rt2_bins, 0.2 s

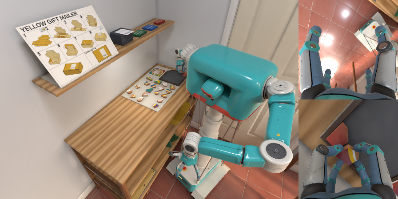R -299 -588 870, 0 21 -98, 32 -93 -20, 34, tips 0 -23 123, 24 0 123, 0 24 123, -22 0 123. L 461 139 952, 0 0 -100, 0 -100 0, 126, tips 0 73 123, 73 0 123, 0 -73 123, -73 0 123. Base. Camera 851 364 1797, -45 -60 -66, -77 63 -5

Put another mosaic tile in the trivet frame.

0 128 128 124 128 128 128 216 128 128 128 128 128 128 128 128 128 128 128 128 128 128 128 128 128 128 0 128 128 128 128 128 128 128 128 128 128 128 128 128 128 128
